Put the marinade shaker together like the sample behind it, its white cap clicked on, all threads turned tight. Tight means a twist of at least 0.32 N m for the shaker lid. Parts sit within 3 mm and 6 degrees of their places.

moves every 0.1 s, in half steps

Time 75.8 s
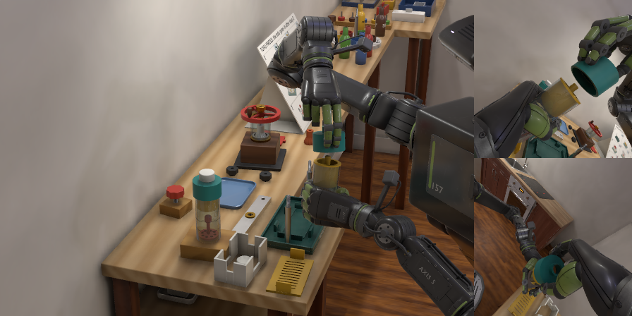C526 R545668614504599485500485401056t516511625i524582625m506583625r490542556l478542551e531661709 L540696619483507598598516515010t514475622i517445622m505455620r487452620l471438609e619726523

R496526501497508495500
R498518500498506498500
R500512498
R503510496
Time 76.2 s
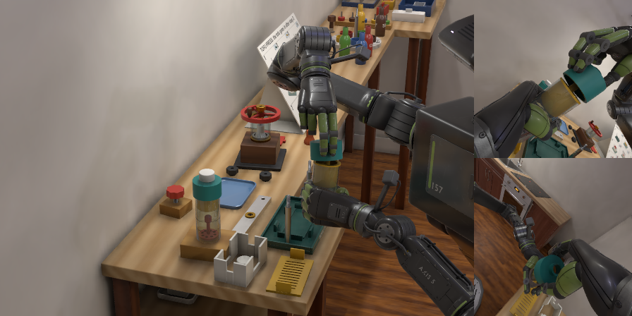C526 R544672614505599484496484401056t516511625i524582625m506583625r490542556l478542551e532664711 L540696619483508598598516515010t514475622i517445622m505455620r487452620l471438609e619726523

R503508496
R505504493502500502500
R509502491505500505500
R511500492511502510500t502546485r500501499
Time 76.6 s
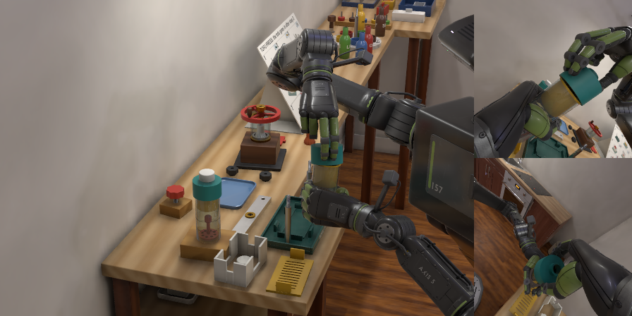C526 R544674613504599486497486401056t516511625i524582625m506583625r490542556l478542551e531664710 L540696619483507598598516515010t514475622i517445622m505455620r487452620l471438609e619726523

R511502492512504512500
R509504491514504514500
R507506493512502512500
R503506496507502507500
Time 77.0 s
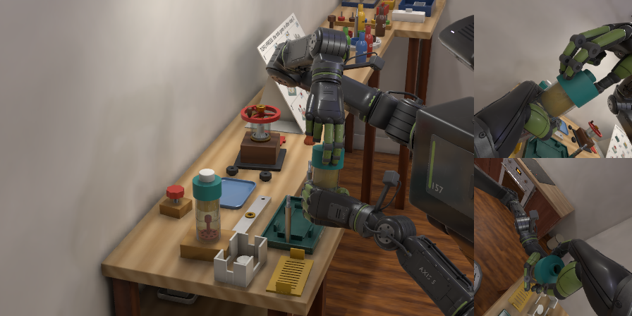C526 R545675611494600496495496400056t514511624i524582625m506583625r490543556l478542551e531659705 L541696619483507598597516515010t514475622i517445622m505456619r487452620l471438609e619726523

R500506500
R500506500
Rt505546486
L504496501
hold
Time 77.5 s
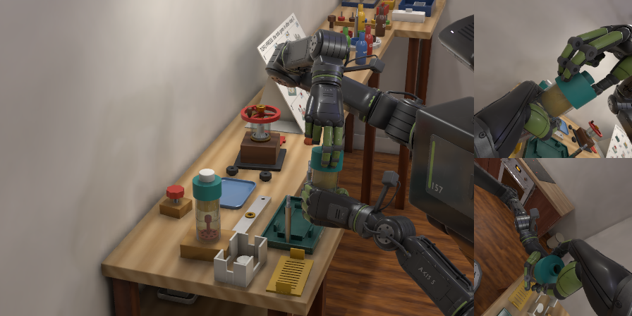C526 R545676611494600497494496400056t514511624i524582625m506583625r490543556l478542551e531659705 L540696619484507598598516515010t514475622i517445622m505456620r487452620l470438609e619726523

hold
R502500500498520498500e507488507
R502502500497544493500
R502502500494570489500
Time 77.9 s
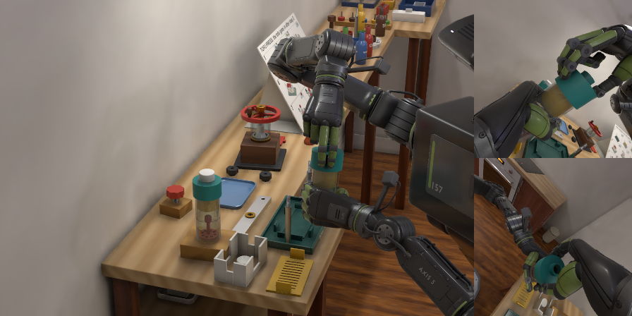C526 R545676612496600497473496404056t514511624i524582625m506583625r490543556l478542551e532657705 L540696619484507598598516515010t513475622i517445622m505456620r487452620l470438609e619726523

R502502500492590487500
R500502502492600485500e519448481
R500502502492600485500
R500502502492600485500
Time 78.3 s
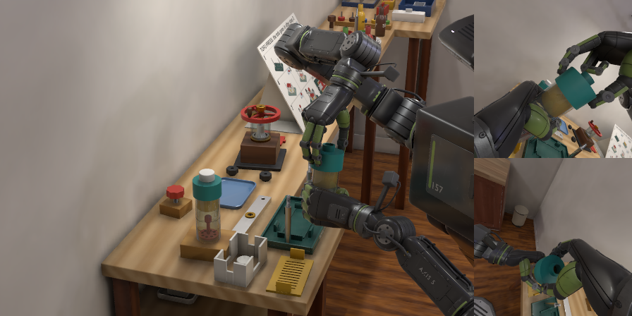C526 R545677612503600491416498445056t515511624i524582625m506583625r490543556l478542551e536646701 L541696619484507598598516515010t513475622i517445622m505456620r487452620l470438609e619726523

R502502502492600487500e524440449
R502502502492602485500
R503502505492600485500e542434448
R503502505494600485500e552434451
